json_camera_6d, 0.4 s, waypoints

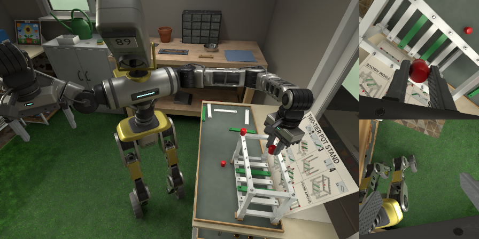R -372 30 536, 1 76 66, -91 28 -31, 110. L 331 101 661, 1 75 66, -34 -62 71, 27. Base. Camera 844, -1 -76 -66
{"right": {"position": [-0.372, 0.030, 0.536], "rotation": [0.424, 0.590, -0.687, -0.906, 0.284, -0.314], "gripper": 0.110}, "left": {"position": [0.331, 0.101, 0.661], "rotation": [-0.940, 0.227, -0.254, -0.340, -0.616, 0.710], "gripper": 0.027}, "base": [0.000, 0.000, 0.000]}

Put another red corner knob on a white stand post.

{"right": {"position": [-0.371, 0.029, 0.536], "rotation": [0.424, 0.591, -0.687, -0.906, 0.284, -0.315], "gripper": 0.110}, "left": {"position": [0.331, 0.101, 0.661], "rotation": [-0.943, 0.223, -0.248, -0.334, -0.617, 0.712], "gripper": 0.000}, "base": [0.000, 0.000, -0.173]}
